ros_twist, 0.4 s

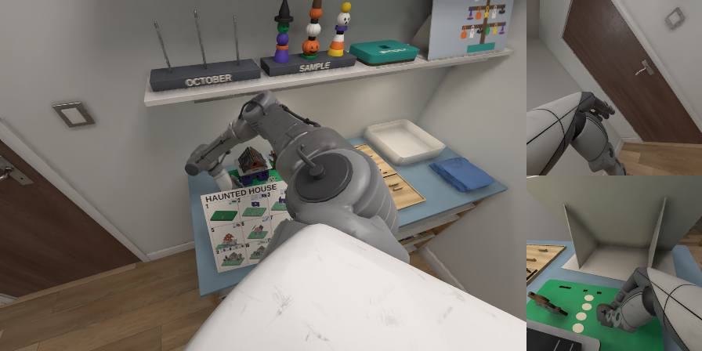R 471 -504 866, -23 -57 -78, -72 65 -26, 0, tips 17 44 134, 18 59 135, 7 49 68, -11 46 60. L 520 354 1042, 46 0 -89, -89 0 -46, 104, tips 9 10 133, 25 -112 135, 6 -113 135, -11 -113 131. Base. Head -58 47. Camera 96 -68 1571, 36 -58 -73, -85 -53 0

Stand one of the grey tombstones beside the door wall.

right_twist: {linear: {x: 0.017, y: -0.013, z: -0.004}, angular: {x: 0.33, y: 0.40, z: 0.00}}
right_gripper: {position: 0.000}
right_thumb: {thumb_x: 0.000, thumb_y: 0.000, thumb_z: 0.000}
right_index: {index_x: 0.000, index_y: 0.000, index_z: 0.000}
right_middle: {middle_x: 0.000, middle_y: 0.000, middle_z: 0.000}
right_ring: {ring_x: 0.000, ring_y: 0.000, ring_z: 0.000}
left_twist: {linear: {x: 0.000, y: 0.000, z: 0.000}, angular: {x: 0.00, y: 0.00, z: 0.00}}
left_gripper: {position: 0.104}
left_thumb: {thumb_x: 0.000, thumb_y: 0.000, thumb_z: 0.000}
left_index: {index_x: 0.000, index_y: 0.000, index_z: 0.000}
left_middle: {middle_x: 0.000, middle_y: 0.000, middle_z: 0.000}
left_ring: {ring_x: 0.000, ring_y: 0.000, ring_z: 0.000}
cmd_vel: {linear: {x: 0.000, y: 0.000}, angular: {z: 0.000}}
head: {pan: 0.00, tilt: 0.00}
